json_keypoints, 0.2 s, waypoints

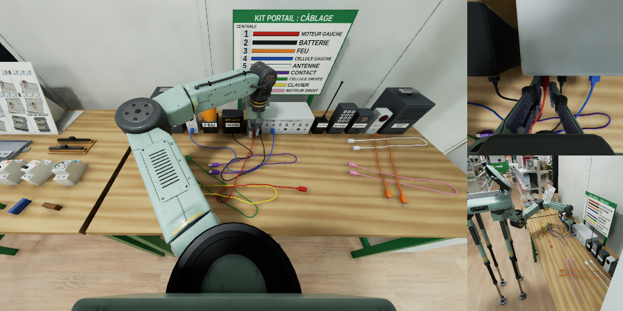R 753 -89 49, 8 0 -100, -1 -100 0, 14. Base. Head 0 50. Camera 233 0 511, 64 0 -77, 0 -100 0
{"arm": {"points": [742.6, -88.7, 168.9, 752.9, -71.9, 49.3, 752.6, -105.7, 49.3]}, "base": [0.0, 0.0, 0.000], "head": [0.001, 0.878]}

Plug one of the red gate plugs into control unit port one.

{"arm": {"points": [750.3, -89.7, 168.9, 760.8, -79.8, 49.3, 760.7, -99.8, 49.3]}}
